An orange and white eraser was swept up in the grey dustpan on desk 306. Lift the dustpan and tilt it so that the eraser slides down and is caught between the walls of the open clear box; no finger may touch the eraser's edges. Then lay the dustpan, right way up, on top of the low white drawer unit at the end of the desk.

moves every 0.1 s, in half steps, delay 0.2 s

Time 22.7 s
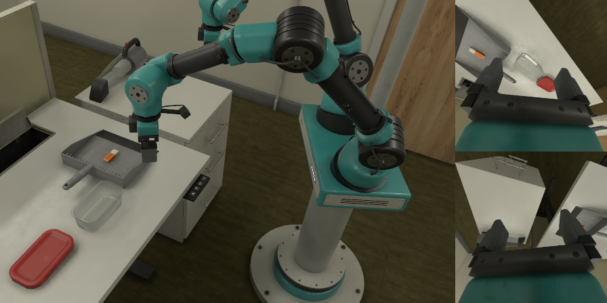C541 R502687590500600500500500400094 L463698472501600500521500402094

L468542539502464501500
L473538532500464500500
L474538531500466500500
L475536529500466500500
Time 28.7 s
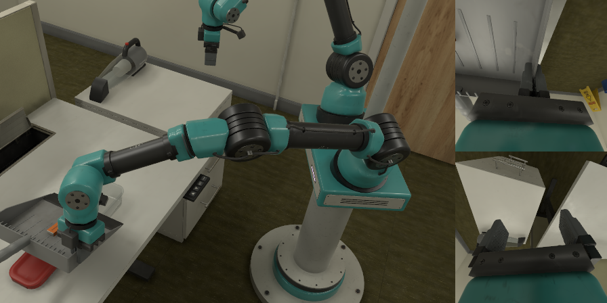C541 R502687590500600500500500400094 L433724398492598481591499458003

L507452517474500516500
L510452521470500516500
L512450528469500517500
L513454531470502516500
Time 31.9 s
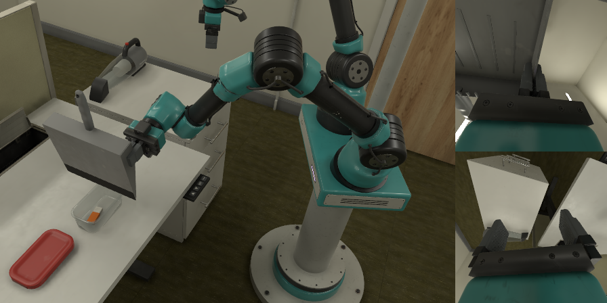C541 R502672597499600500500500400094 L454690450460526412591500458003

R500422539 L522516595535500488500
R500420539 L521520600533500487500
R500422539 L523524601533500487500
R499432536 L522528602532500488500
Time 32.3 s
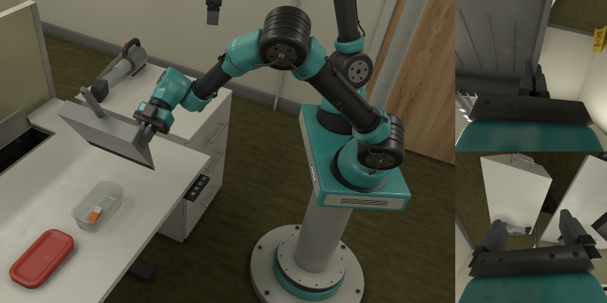C541 R502654606500600499500499400094 L459693471464552422591500458003

R498440530 L522528602532500488500
R497456522 L522532602531500487500
R500470514 L523532604530500489500
R500486507 L523534604530500489500
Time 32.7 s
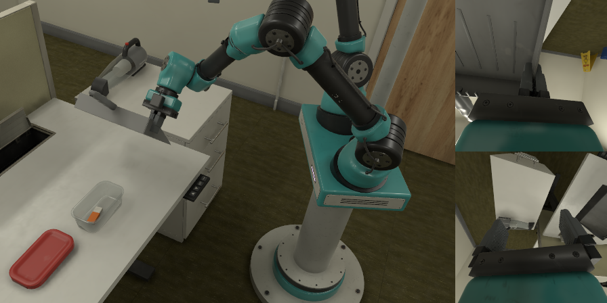C541 R502639613499600499500499400094 L464700494471573438591500458003

R501496503 L523532601530500489500
L523534601527500489500
L523534604527498489500
L523536601527500489500
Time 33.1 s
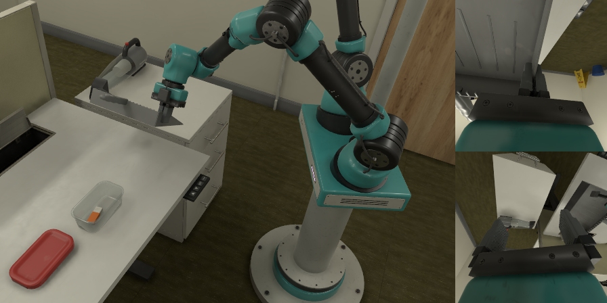C541 R502637615500600500500500400094 L469708517479587455591500458003

L521534600526500491500
L521532600525500493500
L523532604523500491500
L523530601522500493500
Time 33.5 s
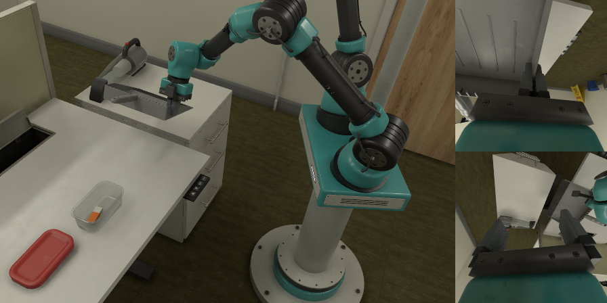C541 R502637615500600500500500400094 L474716539487595472591500458003

L522530602522500493500
L522526602519500494500
L522524602516500494500
L523522604516500494500
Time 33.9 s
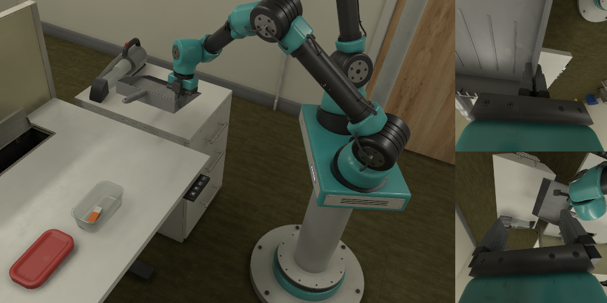C541 R502637615500600500500500400094 L479723562494599487591500458003

L523520601515500496500
L521520600511500498500
L523524601508500498500
L521530597
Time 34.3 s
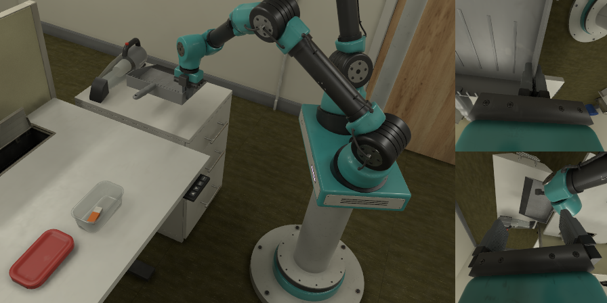C541 R502637615500600500500500400094 L484728585499600498591500458003

L519536596
L520546594
L519552586
L516566579
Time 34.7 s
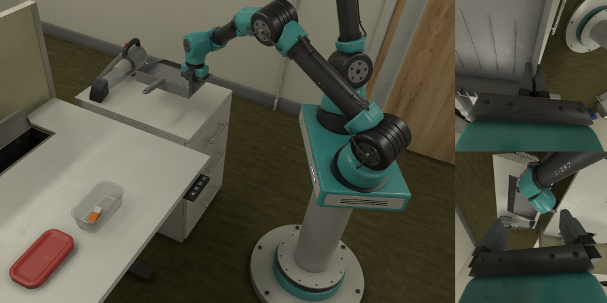C541 R502637615500600500500500400094 L488735607500600499591500458003

L514572568
L509578550
L506574531
L501566516
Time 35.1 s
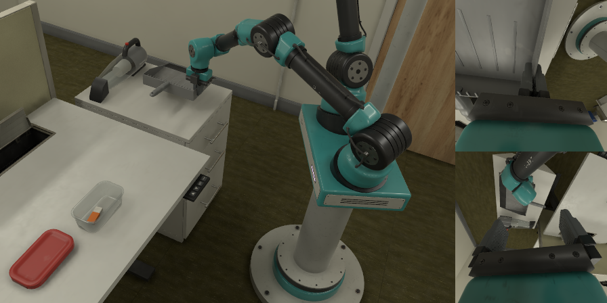C541 R502637615500600500500500400094 L492750623500600499591500458003

L499550504
L498534499
L500522500
L499514502
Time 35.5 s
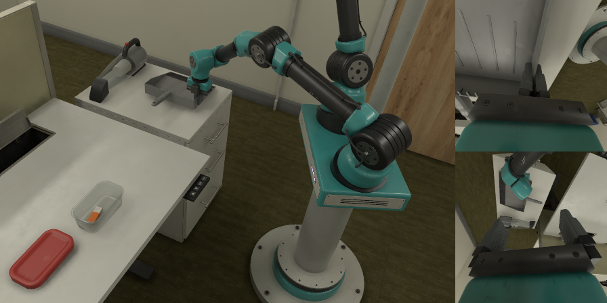C541 R502637615500600500500500400094 L493764626500600500591500458003

L499512502
hold
hold
L498500499500500500540
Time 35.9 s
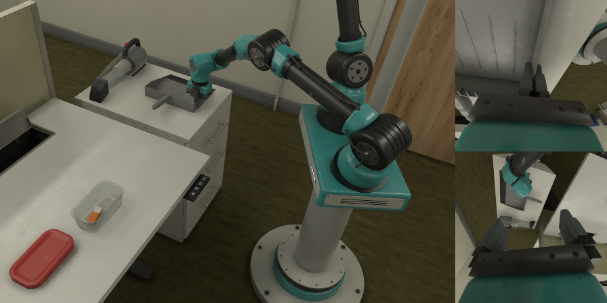C541 R502637615500600500500500400094 L492767626500600500591500458003

L498496499500500500540
L500494500500500500540
L502488501500500500540
L500466500500500500540
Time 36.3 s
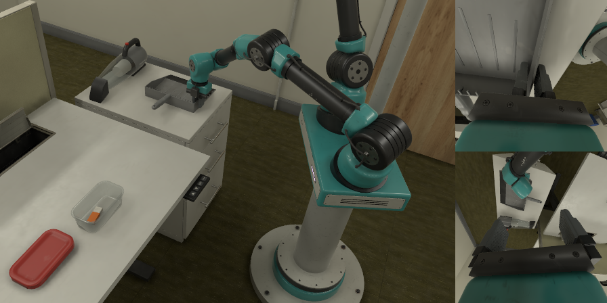C541 R502637615500600500500500400094 L492766626500600500591500458020

L500440500500500500540
L500416500500500500540
L500404500500500500540
L500410500500500500533
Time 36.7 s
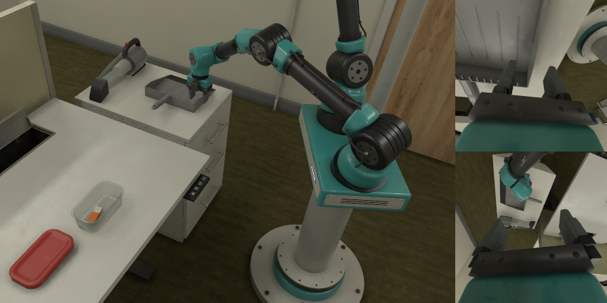C541 R502637615500600500500500400094 L492757626500600500591500458056

L500426500
L500458500
L500486500
hold
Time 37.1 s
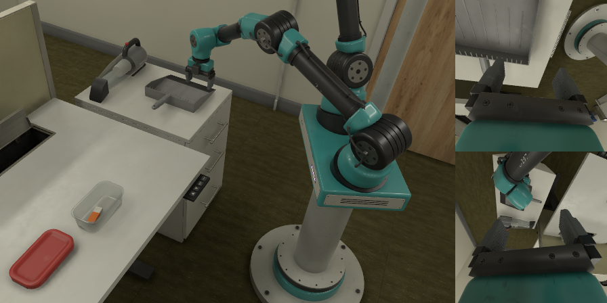C541 R502637615500600500500500400094 L492738626500600500591500458092

hold
hold
hold
hold
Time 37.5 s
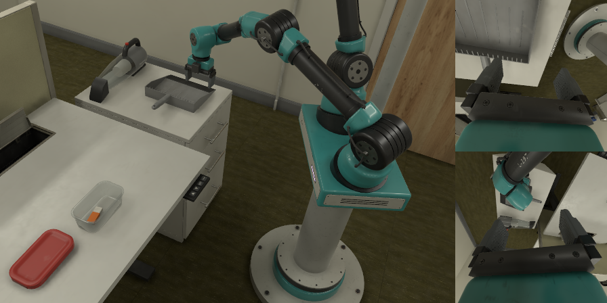C541 R502637615500600500500500400094 L492738626500600500591500458094

hold
hold
hold
hold
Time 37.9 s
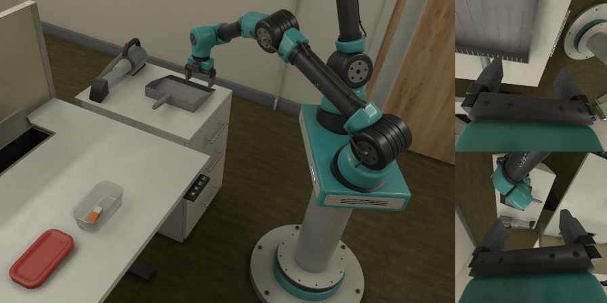C541 R502637615500600500500500400094 L492738626500600500591500458094

done
